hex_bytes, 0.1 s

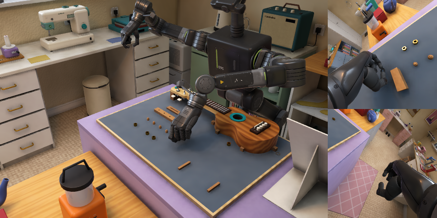R -176 507 1490, 0 100 0, -76 0 -65, 10, tips 18 29 107, 18 65 107, 6 44 74, -10 40 66, -22 39 59. L 54 648 870, 0 100 -1, 71 1 70, 4, tips 18 -33 106, 18 -61 108, 7 -44 65, -10 -40 58, -21 -41 52. Base. Camera 686, 0 51 86, 100 1 0

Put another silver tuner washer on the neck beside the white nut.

800800800800800800E3E8008008008008008008008008008008008008008008008BC9047BC8057FC784FFF8007F38018008008008007FF7F17F47F77FB7FC7F47F4800800800
